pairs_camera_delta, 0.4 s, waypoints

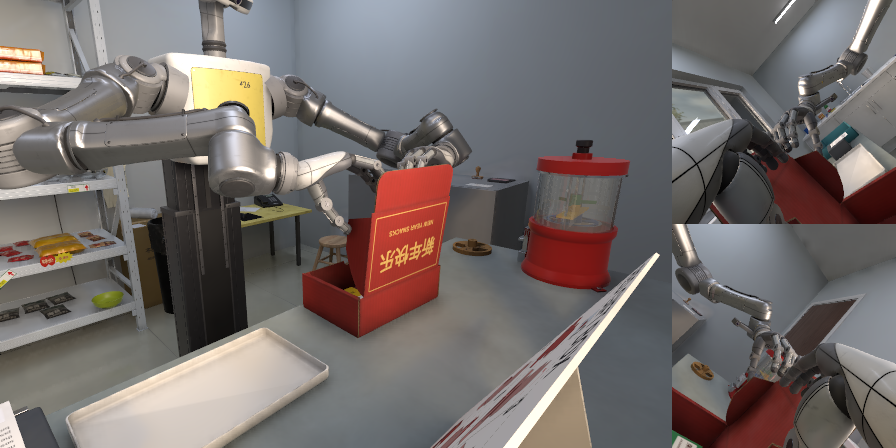R 43 -33 667, 63 65 42, 62 -75 23, 81, tips 11 2 134, 25 98 136, 7 99 136, -11 99 131. L 155 -58 762, -31 87 -39, 47 50 73, 75, tips 11 -7 134, 25 -98 135, 6 -99 135, -12 -99 131. Base. Camera 1165, 0 -97 -25

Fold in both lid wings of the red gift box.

R: position x=-30 y=+12 z=-21 rotation rx=-8.1 ry=-2.7 rz=+9.3 grip=-2 thumb thumb_x=+0 thumb_y=+2 thumb_z=+0 index index_x=+0 index_y=+0 index_z=+0 middle middle_x=+0 middle_y=+0 middle_z=+0 ring ring_x=+0 ring_y=+0 ring_z=+0 | L: position x=+26 y=+0 z=+27 rotation rx=+8.5 ry=+3.1 rz=-8.7 grip=+2 thumb thumb_x=+0 thumb_y=+2 thumb_z=+0 index index_x=+0 index_y=+0 index_z=+0 middle middle_x=+0 middle_y=+0 middle_z=+0 ring ring_x=+0 ring_y=+0 ring_z=+0 | base forward=+0 left=+0 turn_left=+0.0
